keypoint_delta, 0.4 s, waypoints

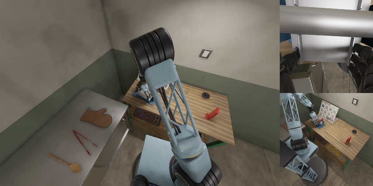R 47 778 600, 2 100 2, 83 0 -56, 131, tips 0 -80 176, 30 74 178, 0 74 178, -30 73 178. Base. Head 17 52. Camera 1767, 1 79 62, 100 -1 0

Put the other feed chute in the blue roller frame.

R500496499495499503503500499t500498500i500502500m500502500r500502500 B500500499 E499500
